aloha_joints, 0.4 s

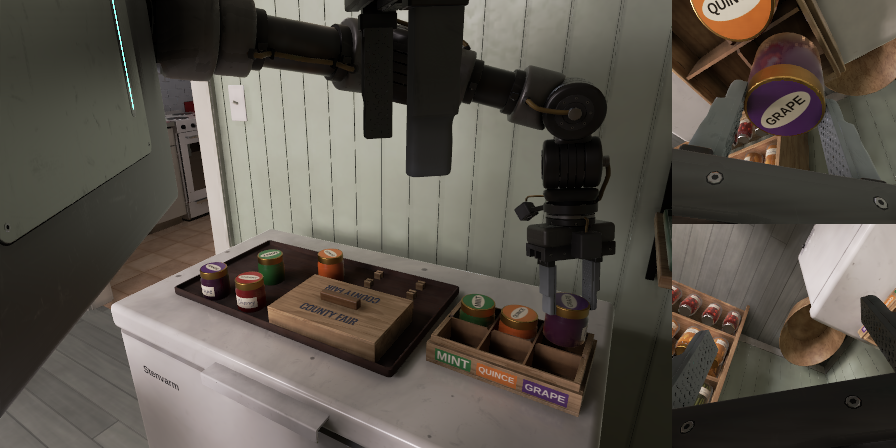R joints 124 3 -83 127 -75 31 -140, 317 -16 418, 0 0 -100, 0 100 0, 110. L joints 81 22 -101 50 -67 13 33, 649 252 110, 1 -21 -98, 100 4 0, 54. Torso joints 880. Camera 250 -279 459, 9 93 -34, 99 -11 -4
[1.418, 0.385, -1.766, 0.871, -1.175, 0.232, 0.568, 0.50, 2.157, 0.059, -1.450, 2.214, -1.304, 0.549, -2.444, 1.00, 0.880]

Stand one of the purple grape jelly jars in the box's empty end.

[1.353, 0.342, -1.793, 0.767, -1.115, 0.249, 0.520, 0.40, 2.158, 0.059, -1.449, 2.215, -1.303, 0.549, -2.442, 1.00, 0.880]
